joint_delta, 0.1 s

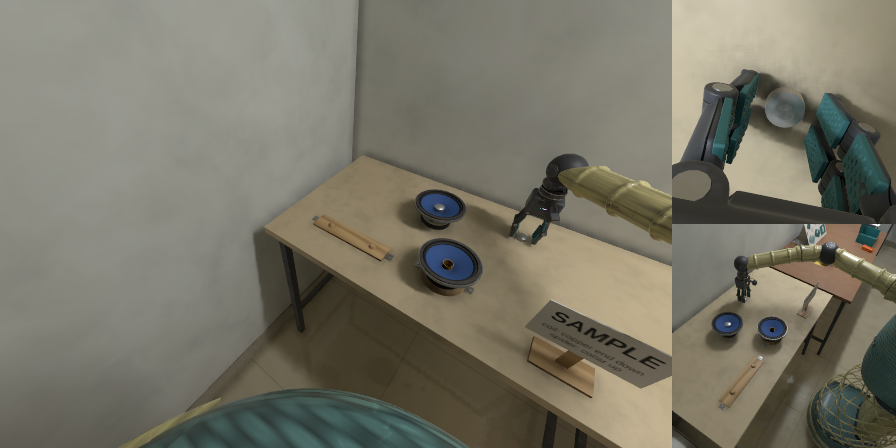R joints 91 22 76 59 98 79 -145, 972 -138 29, 0 0 -100, 0 100 0, 51. Torso joints 598. Base. Camera 121 43 651, 62 39 -68, 53 -85 0

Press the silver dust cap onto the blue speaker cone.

R497499499500499497501500 B500500500
